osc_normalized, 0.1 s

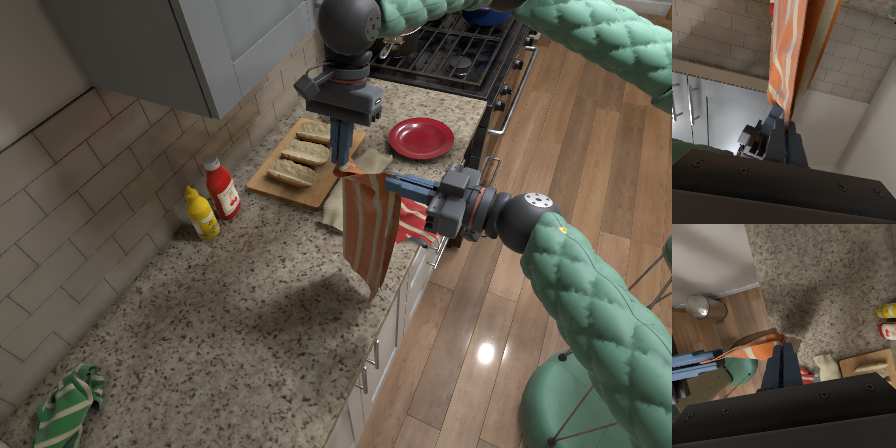R 863 -33 882, 12 26 -96, 91 -41 0, 2. L 774 18 872, 91 -41 0, 41 91 1, 3. Base. Camera 789 517 1366, 11 -63 -76, -99 -7 -8

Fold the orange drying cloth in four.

[0.038, 0.084, 0.001, -0.015, 0.005, 0.007, 1.00, 0.036, 0.083, 0.000, 0.000, 0.000, 0.000, 0.98, 0.000, 0.000, 0.000]
